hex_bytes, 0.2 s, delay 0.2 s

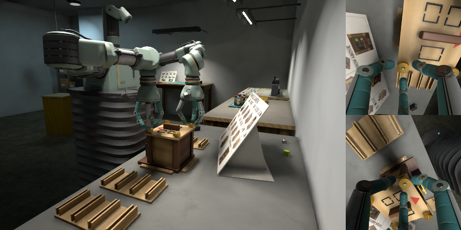R -89 218 802, 0 100 0, -6 0 100, 36, tips 0 -26 146, 23 13 146, -23 14 146. L 79 221 887, 0 100 0, -98 0 -19, 41, tips 0 28 146, 25 -14 146, -24 -14 147. Base. Camera 387, 0 22 98, 100 -1 0

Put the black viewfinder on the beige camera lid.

8817987D5800800800BE380080080080080080080080080059F72783B807803904A90800800800800800800800800800800800800
